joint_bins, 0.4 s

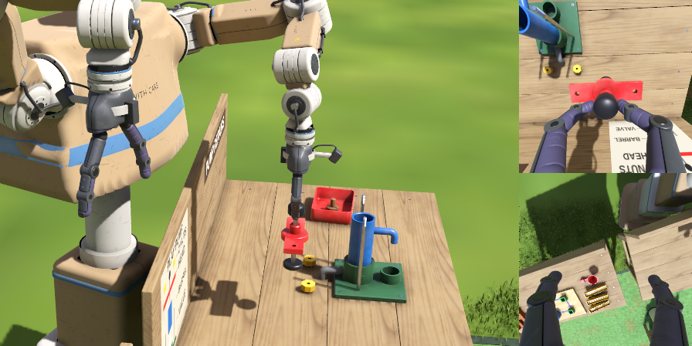R joints -16 146 23 90 -84 52 24, 343 -438 528, 3 0 -100, 0 100 0, 126, tips 0 -74 146, 0 74 147. L joints 106 13 -112 99 -70 12 -73, 381 139 265, 1 0 -100, 37 -93 0, 28, tips 0 23 145, 0 -22 146. Torso joints 627. Base. Camera 1000 -1351 1034, -39 83 -40, 90 44 3

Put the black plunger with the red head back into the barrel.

128 129 128 127 128 129 127 255 128 128 128 128 128 128 175 146 110 130 132 170 108 28 128 128 128 128 128 128 127 128 128 128
